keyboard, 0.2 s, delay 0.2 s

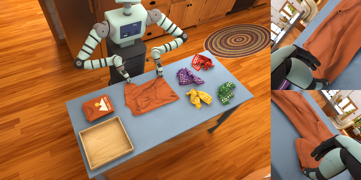R -36 1219 929, 9 99 -11, 62 -14 -77, 27, tips 13 20 104, 18 59 105, 4 59 105. L 239 1218 997, 6 99 -12, -43 14 89, 30, tips 13 -18 105, 18 -61 106, 3 -61 105. Base. Camera 2098, 2 82 57, 100 -3 0

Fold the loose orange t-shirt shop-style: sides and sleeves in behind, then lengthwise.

R> f7 x1 L> f7 w1 x1
